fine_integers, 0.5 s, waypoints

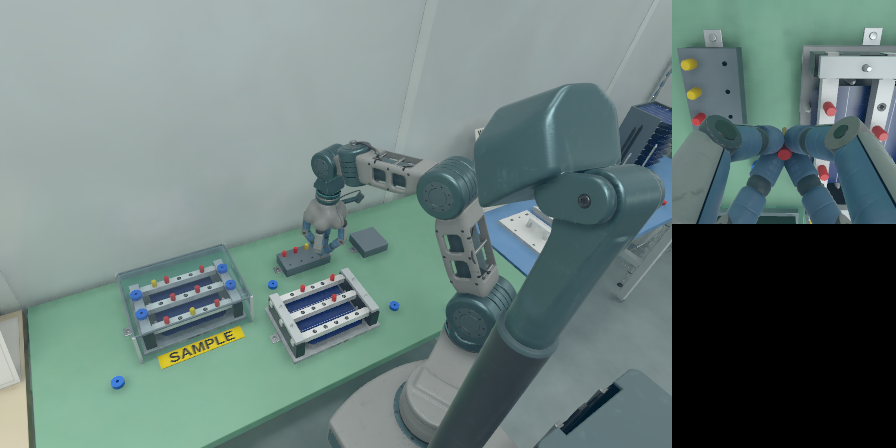R 533 -13 146, 0 0 -100, -69 72 0, 8, tips 0 -14 157, 14 0 158, 0 13 158, -13 0 158. Base. Camera -150 453 921, 62 -45 -64, -52 -85 10
53346,-1313,14591,-11686,29117,-4,788,0,-1360,15670,1374,0,15759,0,1329,15810,-1292,0,15757,0,0,0

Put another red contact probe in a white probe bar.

42842,6388,13708,-11695,29176,77,0,0,-1063,15496,592,0,15370,0,438,15394,-510,0,15359,2,1,-2
